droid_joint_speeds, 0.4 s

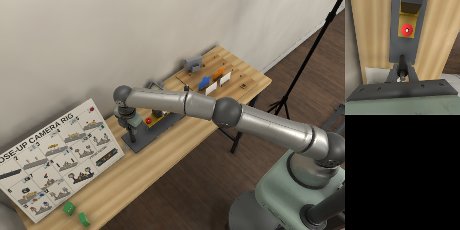R joints -38 68 -15 38 14 76 107, 642 400 105, 0 0 -100, -98 -21 0, 25. Torso joints 577. Base. Camera 85 679 1060, 42 -39 -82, -67 -74 1

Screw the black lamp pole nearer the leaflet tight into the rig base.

[0.02, -0.02, 0.08, 0.03, -0.07, -0.02, -0.50, 0.90, 0.000, 0.000, 0.000, 0.000]
